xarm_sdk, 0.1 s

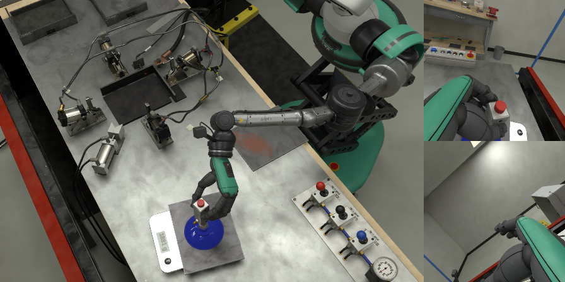R 504 -107 439, 55 83 -12, 83 -52 20, 96, tips 15 -12 123, 21 106 124, 4 106 125, -13 107 122, -28 104 102. L 823 327 167, 76 13 -64, 18 -98 1, 25, tips 15 -22 124, 21 -61 126, 4 -62 125, -13 -62 122, -27 -59 109. Camera 1019 755 1200, -26 -48 -84, -86 52 -3
right.set_servo_cartesian([504.1, -107.1, 438.9, 120.3, -76.5, 116.9])
right.set_gripper_position(850)
right.move_thumb(14.9, -12.0, 123.1)
right.move_index(21.1, 105.6, 124.2)
right.move_middle(3.9, 106.3, 125.3)
right.move_ring(-12.6, 106.7, 121.6)
right.move_little(-28.1, 104.4, 102.2)
left.set_servo_cartesian([822.8, 326.5, 167.5, 178.7, -50.2, 11.2])
left.set_gripper_position(217)
left.move_thumb(14.9, -22.1, 124.4)
left.move_index(20.7, -61.1, 125.5)
left.move_middle(4.2, -62.0, 125.1)
left.move_ring(-12.8, -62.3, 121.7)
left.move_little(-27.4, -58.7, 109.1)

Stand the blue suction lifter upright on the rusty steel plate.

right.set_servo_cartesian([504.1, -107.0, 439.0, 120.1, -76.5, 117.0])
left.set_servo_cartesian([820.5, 325.4, 184.9, 178.7, -50.2, 10.7])
left.set_gripper_position(84)
left.move_thumb(17.9, -55.1, 113.4)
left.move_index(19.7, -42.1, 118.5)
left.move_middle(4.2, -51.0, 121.2)
left.move_ring(-12.2, -57.4, 119.7)
left.move_little(-27.4, -56.7, 109.1)
